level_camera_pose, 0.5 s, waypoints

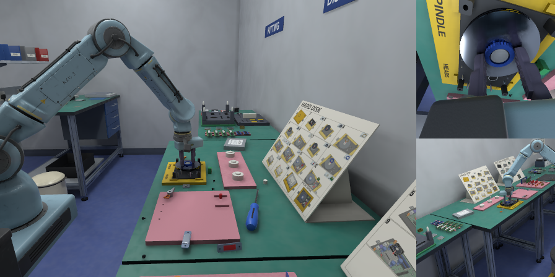R -95 354 879, 0 100 0, 88 0 47, 34. Base. Camera 1219, 0 29 96, 100 0 0
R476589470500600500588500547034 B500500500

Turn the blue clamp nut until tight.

R476590474499600500580501440000
